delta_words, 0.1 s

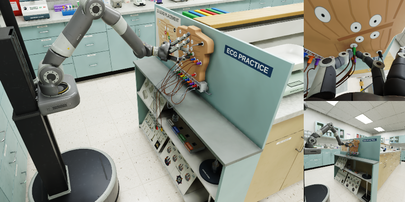R 199 530 1272, 99 9 -11, 4 -94 -35, 5, tips 0 -16 175, 30 126 156, 0 13 177, -30 127 155. Base. Camera 1580, -1 56 83, 100 2 0

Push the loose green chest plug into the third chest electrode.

R right 3 up 1 away 2 tipaway 0 close 5t500526487i500502498m500460475r500499501 B500500500
